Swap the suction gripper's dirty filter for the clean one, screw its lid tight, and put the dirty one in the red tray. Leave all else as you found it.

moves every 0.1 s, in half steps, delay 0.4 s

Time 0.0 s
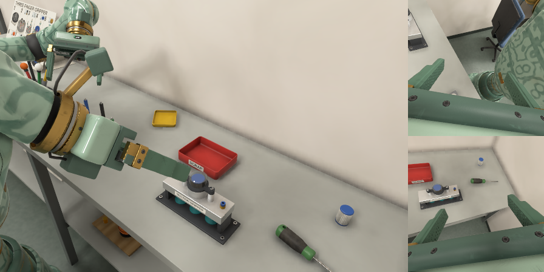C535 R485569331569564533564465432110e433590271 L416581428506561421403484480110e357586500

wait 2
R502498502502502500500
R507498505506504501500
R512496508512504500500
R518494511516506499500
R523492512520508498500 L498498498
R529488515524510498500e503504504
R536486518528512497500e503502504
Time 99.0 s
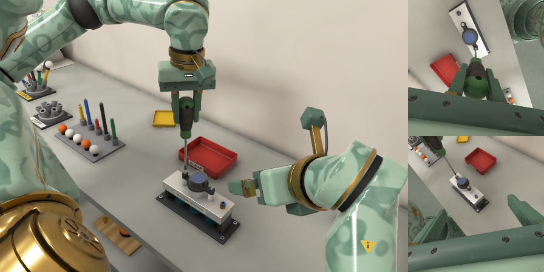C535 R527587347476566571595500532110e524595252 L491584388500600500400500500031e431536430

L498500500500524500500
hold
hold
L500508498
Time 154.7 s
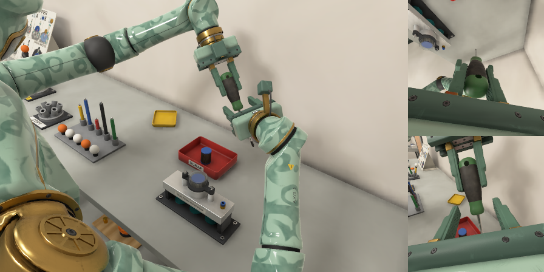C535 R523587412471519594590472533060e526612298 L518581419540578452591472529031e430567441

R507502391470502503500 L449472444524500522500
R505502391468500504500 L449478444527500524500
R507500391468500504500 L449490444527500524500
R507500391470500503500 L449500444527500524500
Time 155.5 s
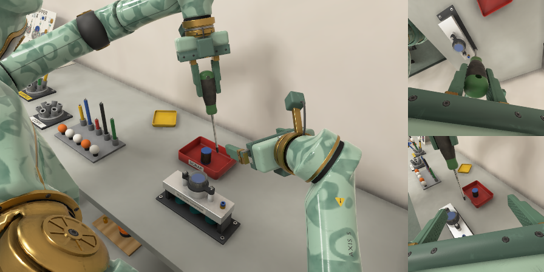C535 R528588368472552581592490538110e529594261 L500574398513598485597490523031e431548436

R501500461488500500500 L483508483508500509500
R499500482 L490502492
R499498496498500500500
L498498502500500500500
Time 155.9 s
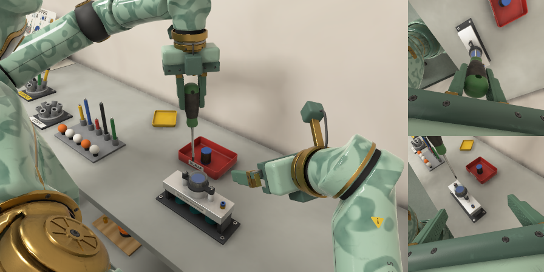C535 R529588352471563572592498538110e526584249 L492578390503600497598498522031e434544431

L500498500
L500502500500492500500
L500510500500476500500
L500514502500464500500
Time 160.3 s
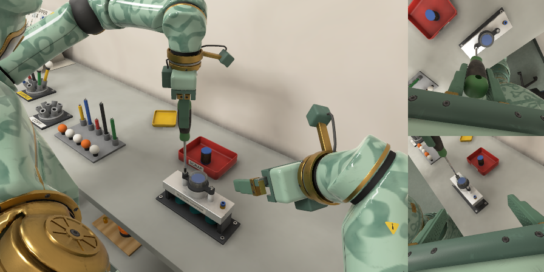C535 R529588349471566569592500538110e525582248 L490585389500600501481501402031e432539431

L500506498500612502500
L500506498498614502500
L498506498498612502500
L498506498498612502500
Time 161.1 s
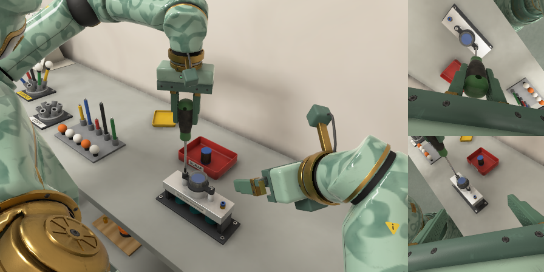C535 R529588349471566569592500538110e525582248 L491585389501600501404501529031e430534430

L498486498498476502500e500502500
L498488498500438500500
L498496500500406500500
L498498500500392500500
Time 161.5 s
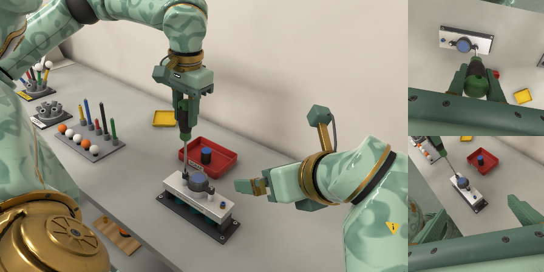C535 R529588349471566569592500538110e525582248 L491585389501600500424500565031e430533429

L498500500500390500500
L500500500500390500500
L500498500500390500500
L498498500502388500500e503514506
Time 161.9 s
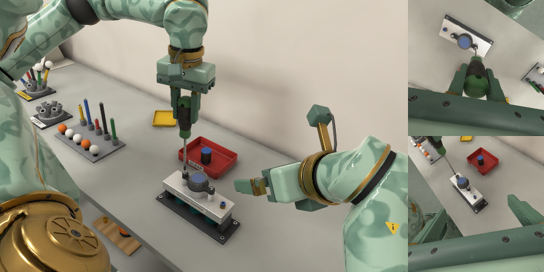C535 R529588349471566569592500538110e525582248 L491583389500600500402500519031e430534429

L498498500502388500500
L498500498500388500500
L498500498500390500500
L498498498502388500500
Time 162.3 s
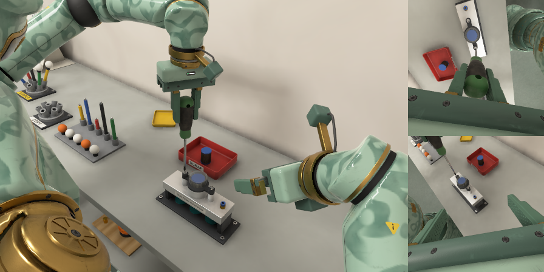C535 R529588349471566569592500538110e525582248 L491583389500600500426500433031e431536430

L498498498502388500500
L500500498500390498500
L500500500500388498500
L500500500500388500500
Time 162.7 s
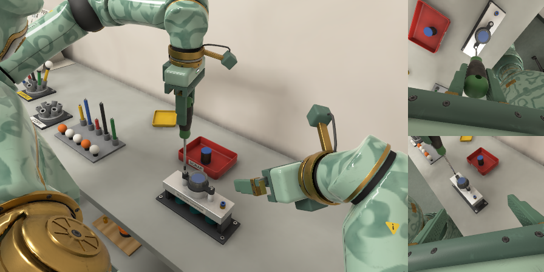C535 R529588349471566569592500538110e525582248 L490583389500600500491500400031e432539431

L500498498500390500500e509520503
L500498498500390500500
L498500498500390500500
L498500498500388500500
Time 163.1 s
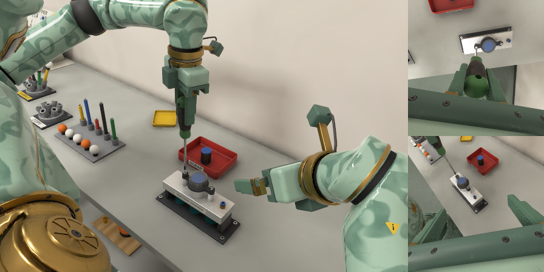C535 R529588349471566569592500538110e525582248 L491583389500600500575500434031e432541431

L500498498500388500500
L502498500500390500500
L500500500500396500500
L500500500500434500500
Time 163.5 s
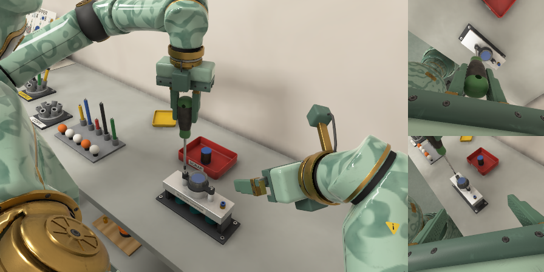C535 R529588349471566569592500538110e525582248 L491583389500600500599500512031e434545432

hold
L498498498500496500500
hold
hold
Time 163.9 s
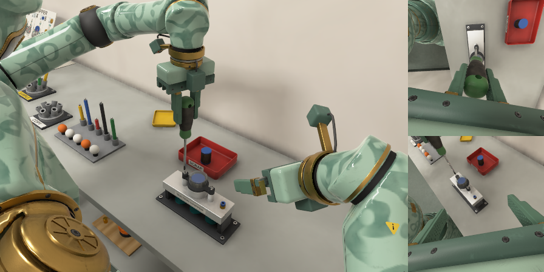C535 R529588349471566569592500538110e525582248 L491583389500600500569500572031e435548432

L500510500
L500518500500508500500
L500514500500546500500e499508504
L498506498500588502500e498496500
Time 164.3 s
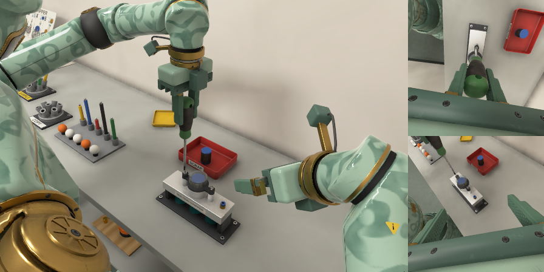C535 R529588349471566569592500538110e525582248 L491583388500600500568500574031e435548432

L498506498500608502500
L496506499500612502500
L496506499500614502500
L496506501500612502500
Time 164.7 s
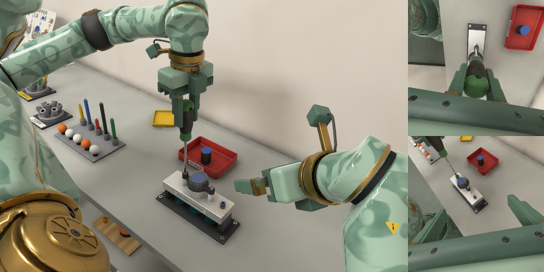C535 R529588349471566569592500538110e525582248 L491585388501600500583500556032e435549432

L496506501500614502500
L496508501500614502500
L496508501500612502500
L496508501500612502500
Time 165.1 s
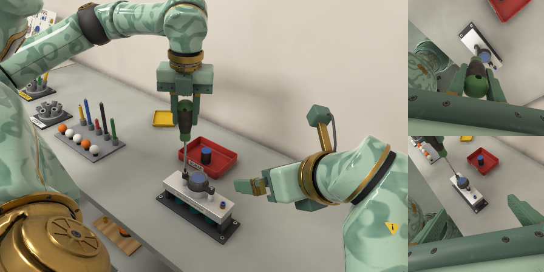C535 R529588349471566569592500538110e525583248 L491585388500600500594499467032e434545432

L498508502500612502500
L498508502500614502500
L498508502500612502500
L498508502500612502500
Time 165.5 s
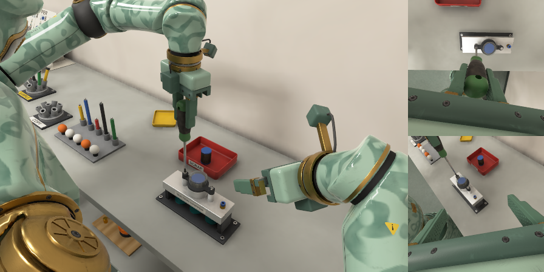C535 R529588349471566569592500538110e525583248 L490585388501600500538500408031e432541432

L498508500500614502500e500498500
L498508500500614502500
L500508500498612502500
L500508500499612504500
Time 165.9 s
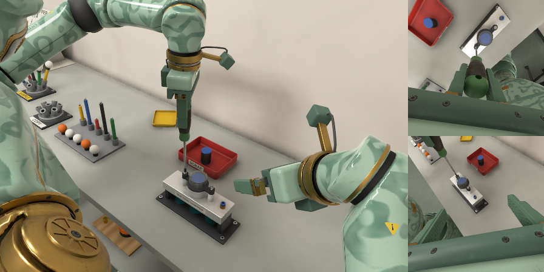C535 R529588349471566569592500538110e525583248 L490585389501600500467501406031e431538431

L500508500501614504500
L498508498500614502500
L498508498498614502500
L500506500499608504500
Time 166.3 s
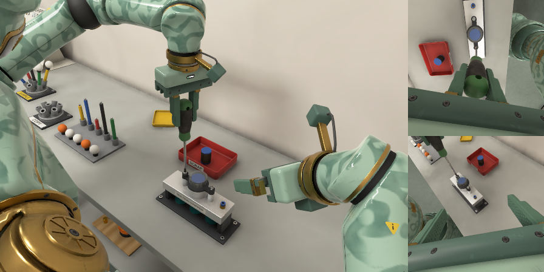C535 R529588349471566569592500538110e525582248 L490585389501600500408501462031e430536431

L500504498499580504500
L498498498500544502500
L496492499500508502500
L496486501498478502500
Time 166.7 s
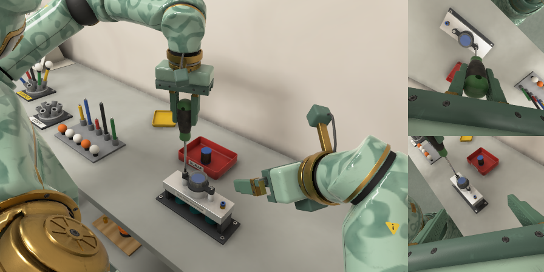C535 R529588349471566569592500538110e525582248 L491585389502600500409501543032e430534430

L498490500500440502500
L498496498500406500500e501508504
L498498498500392498500
L498498500500388500500
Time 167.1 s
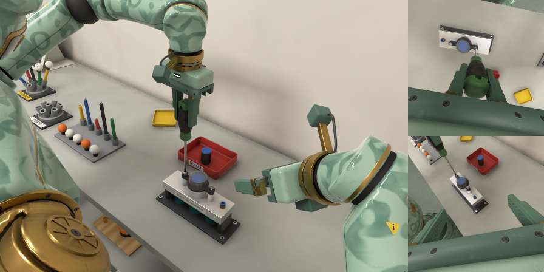C535 R529588349471566569592500538110e525582248 L491584389500600500420500560031e429533429

L496498501500388500500
L498500498502390500500
L498500498502390500500e505512503
L498498498500390500500
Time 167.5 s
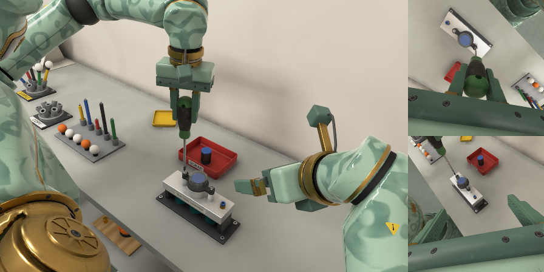C535 R529588349471566569592500538110e525582248 L491583389500600500400500499031e430534430

L498498498500388498500
L498498498500388500500
L498500498500388500500
L500500498500388500500
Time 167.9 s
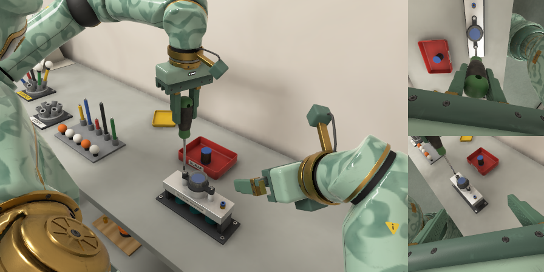C535 R529588349471566569592500538110e525582248 L490583389500600500433500425031e431537430

L502500498502388500500
L502498498502388500500e512520500
L500498498500390500500
L500500498500390500500
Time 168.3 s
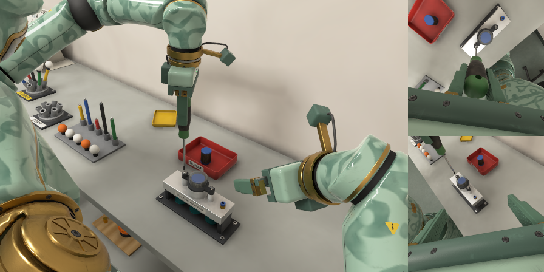C535 R529588349471566569592500538110e525582248 L490583389500600500511500401031e431539431

L502500498500390500500
L502500498500390500500
L500498500500388500500
L500498500502388500500
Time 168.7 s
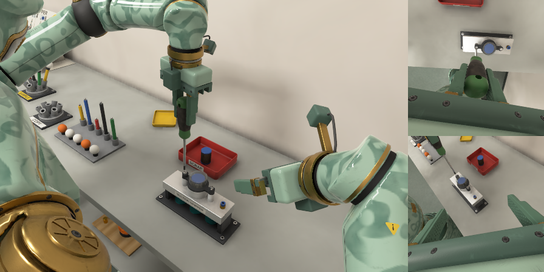C535 R529588349471566569592500538110e525582248 L490583389500600500582500442031e433542432

L502500500502388500500
L502500500500396500500
L500498500500434500500
L498498500500476500500
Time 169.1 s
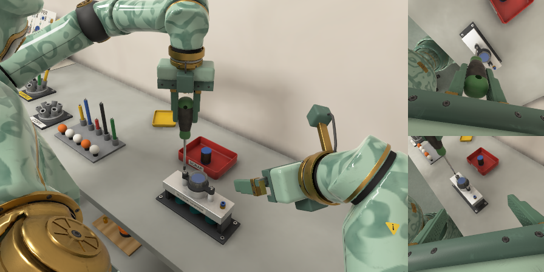C535 R529588349471566569592500538110e525582248 L491583388500600500598500522031e434545432

hold
hold
L500502500
L502504502
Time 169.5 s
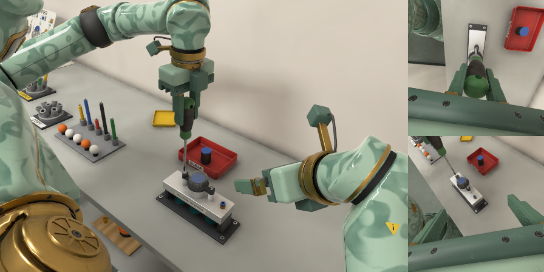C535 R529588349471566569592500538110e525582248 L491583388499600500568500574031e435547432

L502510500
L500514498500508500500
L498510498500546500500
L496508499500588500500
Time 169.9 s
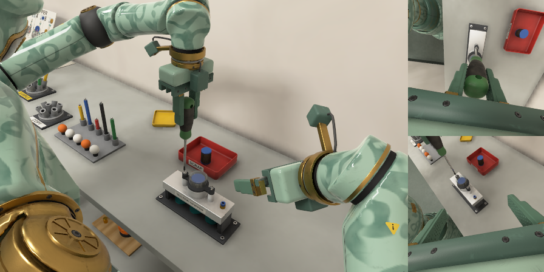C535 R529588349471566569592500538110e525582248 L491584389500600500568500573031e436548432

L496508499500608500500
L498508500500612502500
L498508500500612502500e494490501
L496508501500612502500e496494501
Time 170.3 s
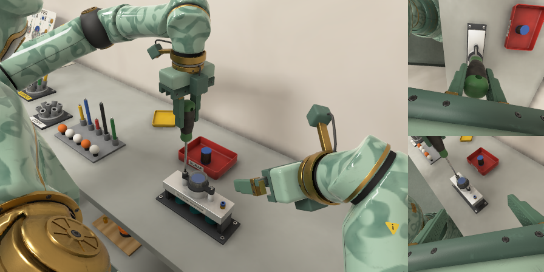C535 R529588349471566569592500538110e525582248 L491585388500600500588500547032e435547432

L496508501500614500500
L496508501500614502500
L496508501500614502500
L496508501500612502500
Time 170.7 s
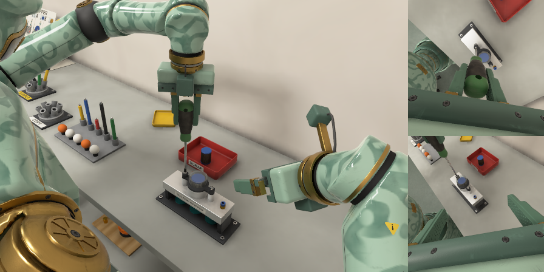C535 R529588349471566570592500538110e525582248 L491585388500600500594500467031e434544432

L496508503500612500500
L498508502500614502500
L498508502500614502500
L498508502500612502500
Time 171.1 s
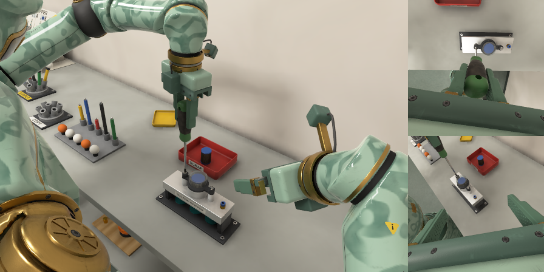C535 R529588349471566569592500538110e525582248 L490585388500600500548500412031e432540431

L498508502500614500500
L498508502500614500500
L500508502500614502500
L502508502500612502500
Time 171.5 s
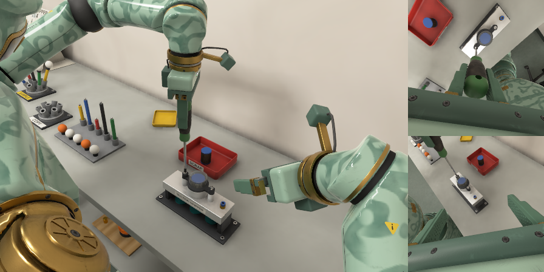C535 R529588349471566569592500538110e525582248 L490585389500600500467500406031e431537431

L500508500500612502500
L500508500498614502500
L500508500498614502500e502502500
L500508500500606502500e502506502
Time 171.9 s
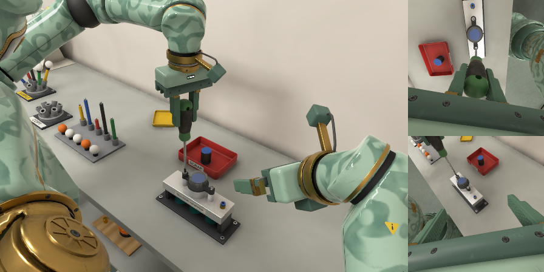C535 R529588349471566569592500538110e525582248 L491585389501600501404501472031e430535430

L500504498500578502500
L500500500498544502500
L498492500498510502500
L496486499500478500500
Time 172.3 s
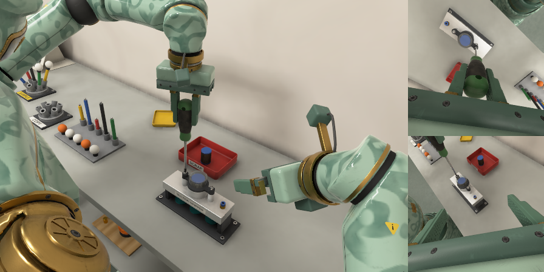C535 R529588349471566569592500538110e525582248 L491585389501600500410501543031e430534430

L496488499500438500500
L498496500500406500500
L498500500500392500500
L498500500500390500500
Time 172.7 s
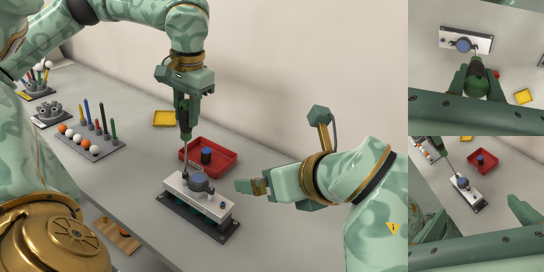C535 R529588349471566569592500538110e525582248 L491584389500600500422500563031e430534429

L496498499500388500500
L496498499500390500500
L498500498500390500500
L498500498502388500500
